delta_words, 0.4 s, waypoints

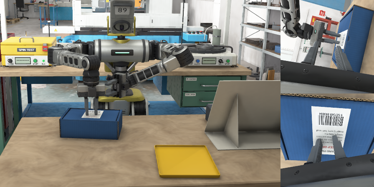R -194 493 1518, 0 100 0, 97 0 24, 26. L -138 435 1678, -48 0 -88, 0 100 0, 40. Base. Camera 1433, 1 26 97, 100 -2 0

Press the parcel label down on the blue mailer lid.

R right 1 up 12 away 18 tipaway 0 L down 1 near 1 tipaway 0 B500500500
